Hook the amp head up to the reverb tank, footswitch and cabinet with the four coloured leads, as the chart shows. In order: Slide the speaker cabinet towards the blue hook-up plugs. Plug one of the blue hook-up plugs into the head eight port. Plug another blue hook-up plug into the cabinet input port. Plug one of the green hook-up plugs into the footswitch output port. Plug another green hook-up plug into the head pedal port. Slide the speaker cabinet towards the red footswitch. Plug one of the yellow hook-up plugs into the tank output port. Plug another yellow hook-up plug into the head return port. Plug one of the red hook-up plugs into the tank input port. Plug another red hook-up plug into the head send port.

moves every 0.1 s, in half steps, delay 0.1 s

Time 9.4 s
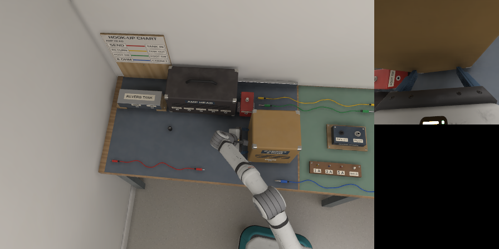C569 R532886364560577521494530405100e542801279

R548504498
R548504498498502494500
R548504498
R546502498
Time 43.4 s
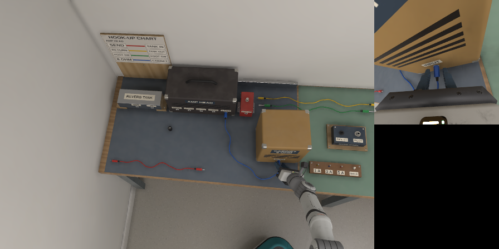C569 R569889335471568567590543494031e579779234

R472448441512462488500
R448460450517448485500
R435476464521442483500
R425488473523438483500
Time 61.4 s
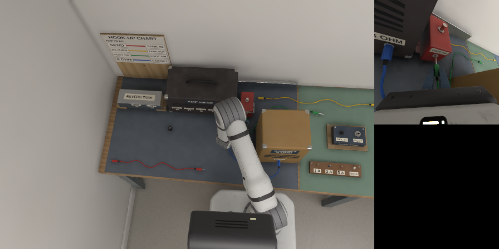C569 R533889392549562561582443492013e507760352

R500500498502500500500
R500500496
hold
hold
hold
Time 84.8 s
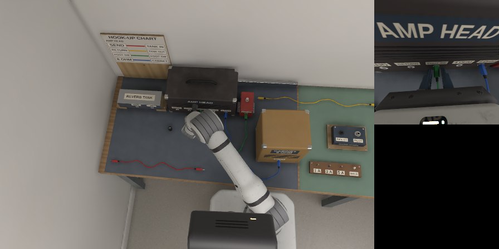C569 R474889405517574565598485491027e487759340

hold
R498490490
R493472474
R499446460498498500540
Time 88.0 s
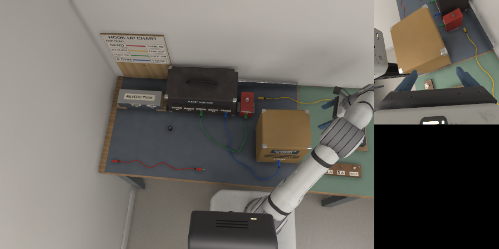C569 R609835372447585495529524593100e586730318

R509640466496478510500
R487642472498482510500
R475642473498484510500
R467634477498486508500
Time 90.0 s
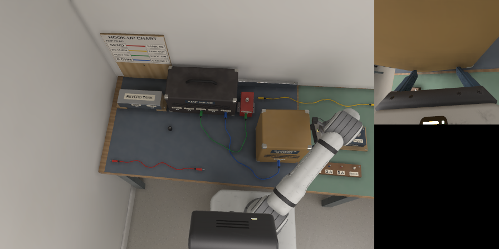C569 R599889362440577478502529596100e602765337

R470500503500490504500
R466500503
R464500503500488506500
R464502501498486506500
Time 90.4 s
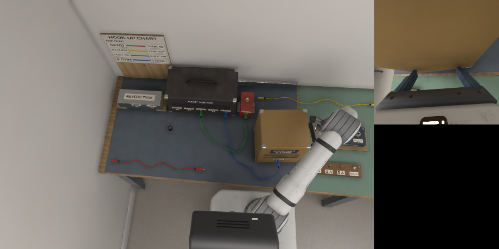C569 R597889363442578477501529596100e600764338

R462502499498486506500
R462502499500488506500
R460502499500488508500
R460502499498488508500
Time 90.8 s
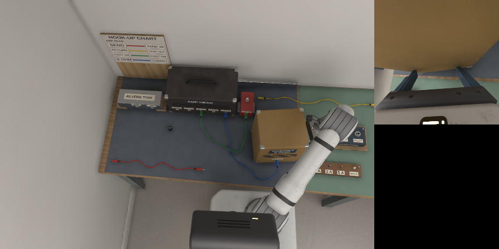C569 R594888364443578475497528596100e598763340

R458502498498488508500
R458504496500490506500
R456502494498490506500
R456502494498490506500
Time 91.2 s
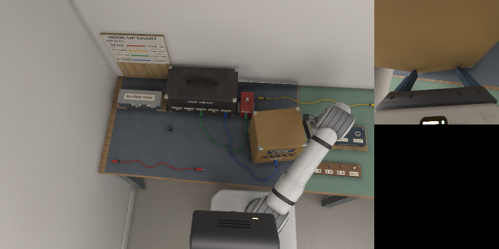C569 R591888365444578472492528596100e596763341

R456502494
R456502494498492506500
R456500494498492506500
R456502494
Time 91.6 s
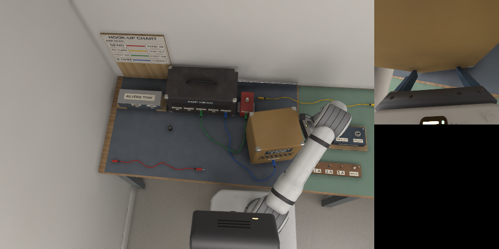C569 R588888366445578470488529595100e593763343

R456502492498494508500
R456500490
R454500490498494508500
R454502490498494508500
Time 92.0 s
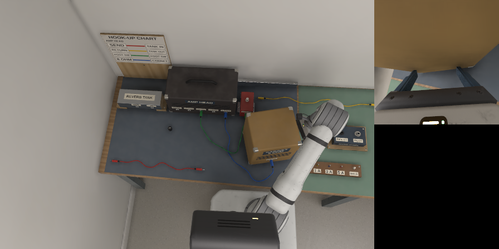C569 R585888366446578469487529595100e591762344

R456502490
R456502490496494506500
R456500488496494506500
R454500488
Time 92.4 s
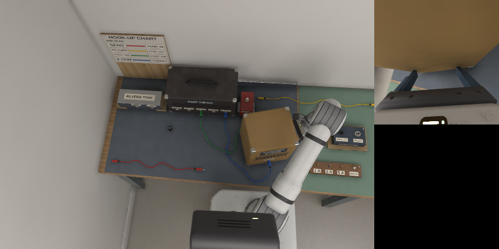C569 R581888366447578468485529595100e589761345

R454500486
R454502486
R456502486
R456502488
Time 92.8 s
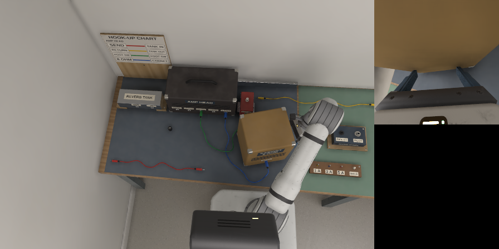C569 R578888365447578467484529594100e587760345

R454502486
R454502486
R454500486
R456500486498500506500
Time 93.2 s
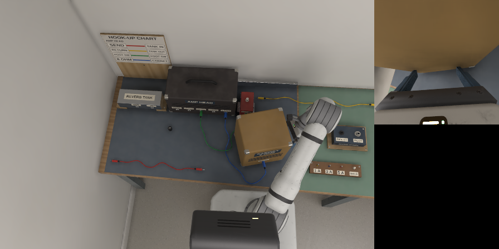C569 R574888365447578467484529594100e585759346

R457500484
R459502484498502506500
R457502484
R457502484498502506500
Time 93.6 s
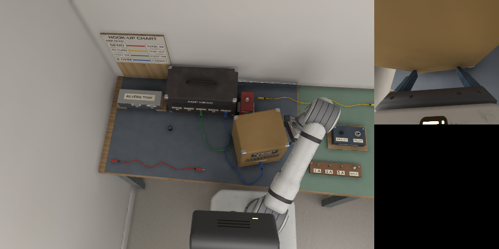C569 R571888364446578468485528595100e584758346

R457500484496502506500
R457500484496504506500
R457502484
R457502484498504506500
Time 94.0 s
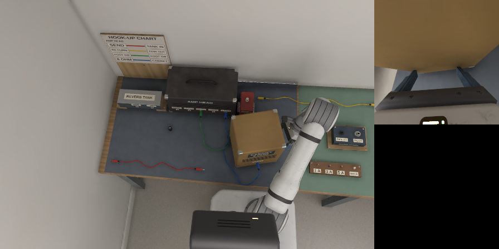C569 R568887362446578469487529595100e582757346

R459500484498506506500
R459500484498506506500
R458502486498506506500
hold
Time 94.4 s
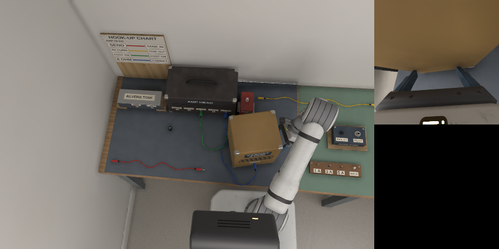C569 R565887361445578470489528595100e581756346

R468502489
R474502491
hold
hold
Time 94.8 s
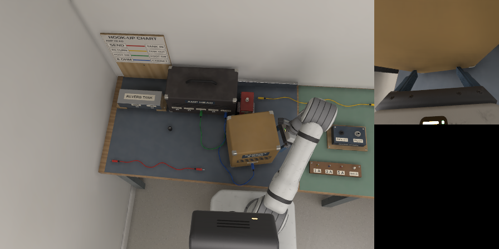C569 R563887360444577471490529595100e581755346

hold
hold
R512486500
R536470513500502504460
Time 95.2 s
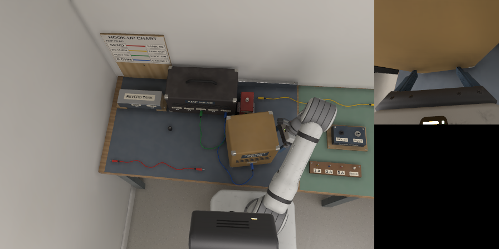C569 R562887360443577471490529595100e580756346

R554470562508508502460
R554482610514514503460
R535496643518518503460
R518506653520522503460
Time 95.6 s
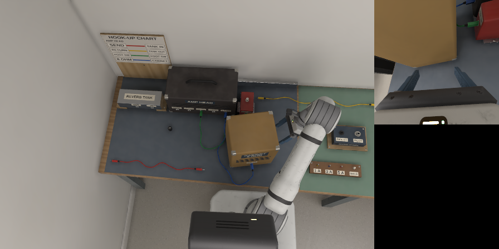C569 R571882375440577479495523597085e584756345

R504510654522524503460
R494510656522524505460
R486510652522522505500
R483510641520522505500
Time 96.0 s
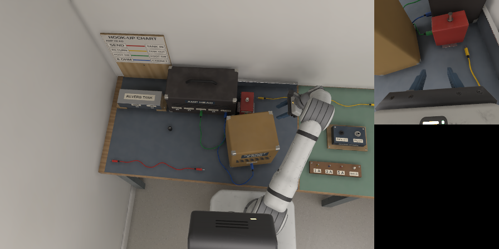C569 R571884405436577499510510599049e583766351

R486508612518518503500
R489506580512514502500
R494504544508508500500
hold
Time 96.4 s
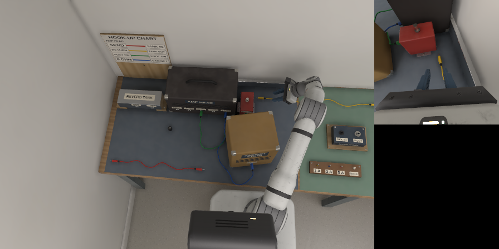C569 R569886426435575513520501598031e581776356

hold
R500498498
hold
R490508504
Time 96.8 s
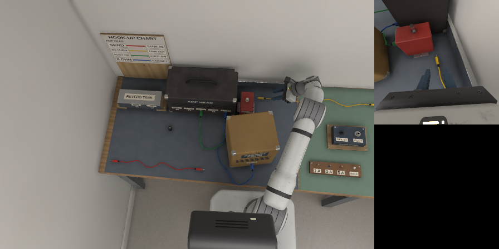C569 R569886427436575514521500598031e580777357

R472524509
R453542514
R445552516500502500500
R451550514
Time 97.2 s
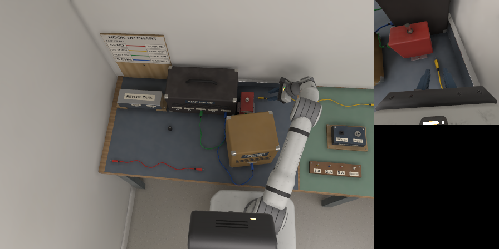C569 R562892429436575514521500598031e578780358

R466540509
R482528505
R488522502
R492516502500500500468
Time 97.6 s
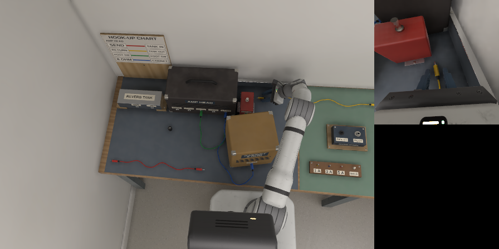C569 R556899430436575515522500598031e574786361

hold
hold
hold
hold
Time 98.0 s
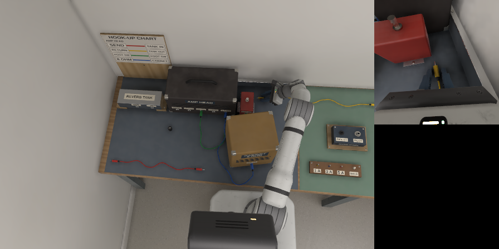C569 R556900431436575514522500598019e574788362

hold
hold
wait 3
R498476500
R500442500
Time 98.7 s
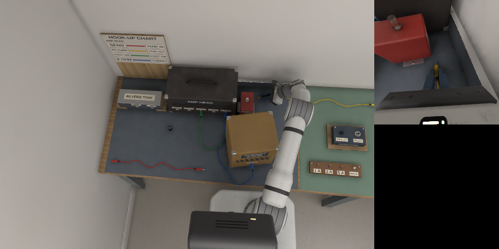C569 R556900430436575515522500598010e574788362

R514400499502504502500
R530376495502506502500
R538360495502508502500
R534358493500506502500
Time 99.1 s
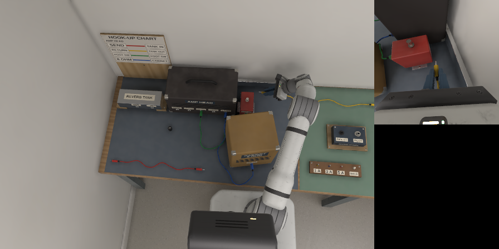C569 R559880430436574518525499597010e574774358

R530358491500506504500
R528358491502506504500
R526358491504508502500
R524358489504506502500
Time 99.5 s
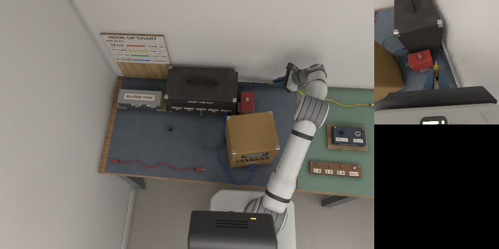C569 R565852429435573522530498595010e575755349

R524358487504506502500
R524358487504506502500
R522356487504508502500
R519356487504508502500
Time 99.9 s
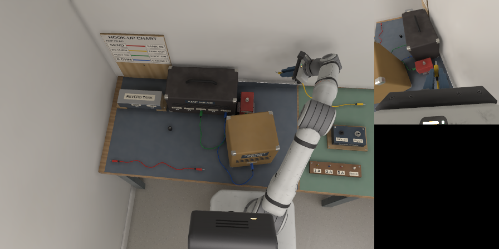C569 R570824427436572527534496594010e574740337

R519358487506508502500
R519358487506508500500
R515358487508508500500
R513356484508508500500
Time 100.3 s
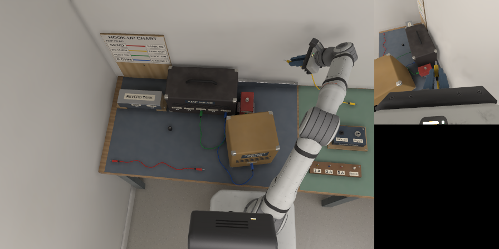C569 R574795424437570533540493591010e571729326

R509358484508508500500
R507358486508508500500
R502366488508508500500
R500380488508508500500
